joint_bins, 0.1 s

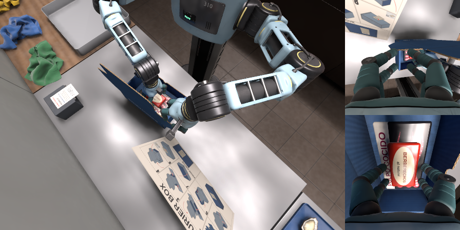R joints 104 13 -108 86 -75 77 75, 473 -2 893, 0 0 -100, -100 10 0, 67, tips 19 -39 131, 19 44 131, -19 44 131, -19 -39 131. L joints 109 40 -89 75 -65 89 -55, 558 162 1075, 8 -37 -93, -8 -93 36, 18, tips 18 17 131, 19 -18 131, -19 -17 131, -19 18 130. Torso joints 628. Base. Camera 680 253 1577, -24 -19 -95, -55 83 -2

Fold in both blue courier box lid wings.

130 128 130 128 130 131 128 171 128 129 128 128 126 128 128 126 128 128 128 128 128 128 128 128 128 128 128 30 128 133 130 128 120 130 128 119 130 128 135 131 128 128 128 128
